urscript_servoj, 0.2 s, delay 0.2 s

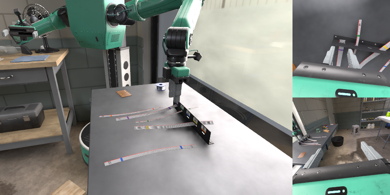R joints 53 56 -61 137 23 -27 -135, 512 -65 1110, 60 79 -10, 80 -60 9, 110. L joints 4 104 -32 91 -74 62 128, 409 702 907, 0 -1 -100, 70 72 0, 37. Torso joints 636. Camera 983 912 1173, -79 -46 -41, -50 87 -1
servoj([0.9180, 0.9856, -1.0646, 2.3919, 0.3946, -0.4773, -2.3570]) # right
rq_move(0) # right
servoj([0.0697, 1.8152, -0.5645, 1.5860, -1.2971, 1.0887, 2.2372]) # left
rq_move(169) # left
set_torso([0.636])

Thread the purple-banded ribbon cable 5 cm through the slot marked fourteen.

servoj([0.9188, 0.9849, -1.0651, 2.3916, 0.3952, -0.4780, -2.3573]) # right
servoj([0.1071, 1.8581, -0.6524, 1.5698, -1.2339, 1.0549, 2.1661]) # left
